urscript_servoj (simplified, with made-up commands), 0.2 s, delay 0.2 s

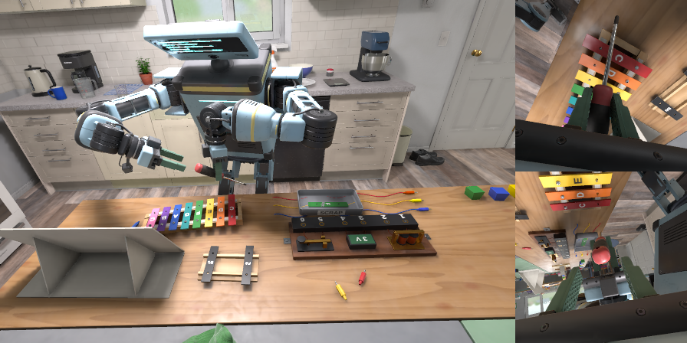R joints 111 33 -83 89 -41 76 107, 455 -32 245, -46 68 -57, -83 -56 0, 56. L joints 113 28 -84 121 88 -92 37, 392 60 171, 6 -7 -100, 83 56 1, 26. Torso joints 422. Base. Camera 1067 397 637, -81 -23 -53, -25 97 -5
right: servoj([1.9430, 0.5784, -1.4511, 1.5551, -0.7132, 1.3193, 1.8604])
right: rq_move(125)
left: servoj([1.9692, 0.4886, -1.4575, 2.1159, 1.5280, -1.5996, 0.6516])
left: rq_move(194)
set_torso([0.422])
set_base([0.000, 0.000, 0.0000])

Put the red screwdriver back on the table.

right: servoj([1.9580, 0.5852, -1.4404, 1.5193, -0.6979, 1.3646, 1.8481])
left: rq_move(254)
